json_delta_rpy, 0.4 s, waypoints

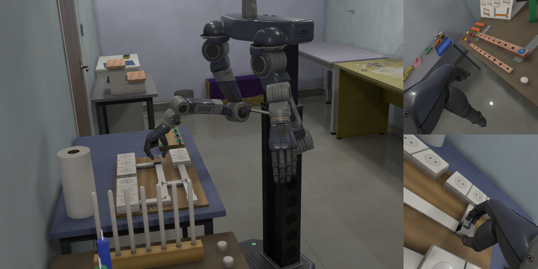R 410 -154 62, 0 0 -100, 97 -26 0, 32, tips 15 22 124, 24 68 126, 6 69 126, -10 41 58, -21 41 53. L 268 539 215, 0 0 -100, -50 -87 0, 96, tips 15 12 123, 21 -106 124, 4 -106 125, -13 -107 122, -28 -104 102. Base. Camera 976 1588 772, -39 -86 -33, -90 43 -6

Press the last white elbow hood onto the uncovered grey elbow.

{"right": {"position": {"x": 1.2, "y": 0.3, "z": -10.4}, "rotation": {"roll": 0.0, "pitch": 0.1, "yaw": 0.8}, "grip": 0.18, "thumb": {"thumb_x": 0.4, "thumb_y": 7.4, "thumb_z": -1.4}, "index": {"index_x": -0.9, "index_y": -4.1, "index_z": -0.7}, "middle": {"middle_x": -0.5, "middle_y": -3.9, "middle_z": -0.9}, "ring": {"ring_x": -0.1, "ring_y": 0.1, "ring_z": -0.1}, "little": {"little_x": 0.3, "little_y": 0.0, "little_z": -0.2}}, "left": {"position": {"x": 0.0, "y": -0.2, "z": 0.2}, "rotation": {"roll": 0.0, "pitch": -0.2, "yaw": 0.0}}, "base": {"forward": 0.0, "left": 0.1, "turn_left": 0.0}}
